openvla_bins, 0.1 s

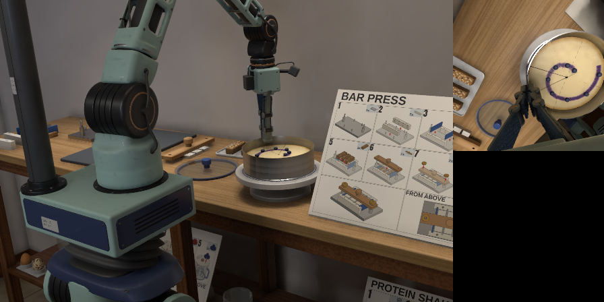R 106 -43 1513, 7 95 29, 25 26 -93, 2. Base. Camera 538, -8 -95 -29

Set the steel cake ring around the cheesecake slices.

128 129 129 128 128 128 23 128 128 128
